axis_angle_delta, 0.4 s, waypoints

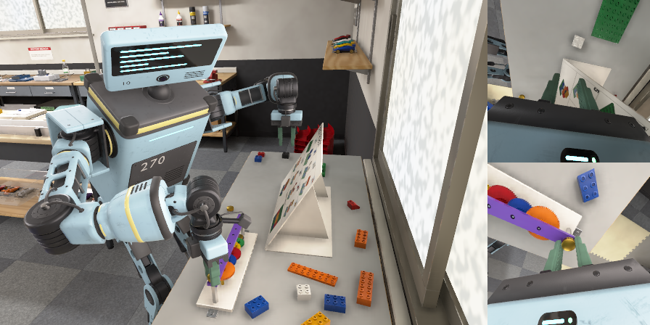R 570 -205 92, 0 0 -100, 94 -35 0, 24. L 331 401 181, 0 0 -100, 87 50 0, 34. Base. Camera 1050 -571 638, -64 65 -41, 73 68 -5

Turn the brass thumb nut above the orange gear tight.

right position: 0.0 0.1 0.0; rotation: 0.00 0.00 1.00 17.2; gripper: 3.9
left position: 0.0 0.0 0.0; rotation: -0.59 0.81 0.01 0.4
base: 0.0 0.0 0.0
